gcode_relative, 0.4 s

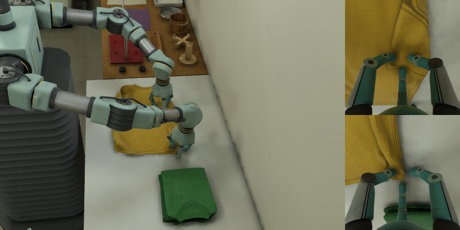R 623 -224 818, -9 10 -99, 70 -70 -14, 35, tips 0 -25 147, 22 13 147, -23 13 146. L 587 33 820, 1 0 -100, 84 54 1, 32, tips 0 23 147, 21 -12 146, -21 -12 147. Base. Camera 374 -1165 1995, 15 69 -71, 99 -15 6

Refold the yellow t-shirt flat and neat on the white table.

T1 G91 G1 X-2.0 Y1.8 Z-0.3 A-0.3 B-0.2 C0.0 S19.5
T1 M100 (thumb) 0.0 6.9 0.0
T1 M100 (index) -4.8 -3.3 0.1
T1 M100 (middle) 4.1 -2.0 0.0
T2 G91 G1 X0.0 Y0.0 Z0.0 A0.0 B0.0 C0.0 S17.0
T2 M100 (thumb) 0.0 -5.5 0.5
T2 M100 (index) -4.3 2.2 0.5
T2 M100 (middle) 4.2 2.9 0.1
